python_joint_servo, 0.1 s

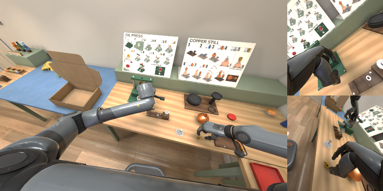R joints 45 110 -90 136 102 -11 -38, 358 -321 60, 1 -1 -100, 60 80 0, 13, tips 17 25 123, 25 66 125, 6 44 75, -13 40 66. L joints 38 32 -58 110 15 -80 65, 550 5 114, 1 -1 -100, -99 13 -1, 12, tips 17 -26 107, 26 -66 108, 6 -44 75, -13 -40 67. Torso joints 695. Base. Camera 127 9 646, 65 8 -76, 12 -99 0
right.servo_j([0.786, 1.928, -1.567, 2.369, 1.773, -0.187, -0.670])
right.gripper.move(0.013)
right.move_thumb(0.017, 0.025, 0.123)
right.move_index(0.025, 0.066, 0.125)
right.move_middle(0.006, 0.044, 0.075)
right.move_ring(-0.013, 0.040, 0.066)
left.servo_j([0.657, 0.552, -1.015, 1.914, 0.267, -1.404, 1.129])
left.gripper.move(0.012)
left.move_thumb(0.017, -0.026, 0.107)
left.move_index(0.026, -0.066, 0.108)
left.move_middle(0.006, -0.044, 0.075)
left.move_ring(-0.013, -0.040, 0.067)
torso.move(0.695)
base.move(0.000, 0.000, 0.000)

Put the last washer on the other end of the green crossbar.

right.servo_j([0.785, 1.927, -1.568, 2.368, 1.772, -0.186, -0.670])
right.gripper.move(0.015)
right.move_thumb(0.017, 0.024, 0.124)
right.move_index(0.025, 0.068, 0.125)
right.move_ring(-0.013, 0.040, 0.067)
left.servo_j([0.627, 0.447, -1.114, 1.866, 0.134, -1.490, 1.310])
left.gripper.move(0.013)
left.move_ring(-0.013, -0.041, 0.067)
